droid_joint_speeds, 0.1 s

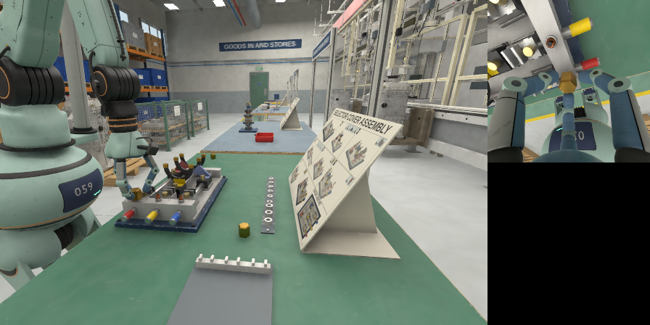R joints 14 21 140 7 13 120, 297 -75 891, 0 0 -100, -77 -64 -1, 34, tips 0 -25 147, 21 12 147, -22 12 147. Torso joints 305. Base. Camera 646 -556 1120, -14 95 -29, 99 14 -2

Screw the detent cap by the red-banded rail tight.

[0.00, 0.01, -0.03, -0.06, 0.04, -1.91, 0.76, 0.000, 0.000, 0.000, 0.000, 0.000, 0.000, 0.000, 0.000, 0.000, 0.000, 0.000, 0.000, 0.00]
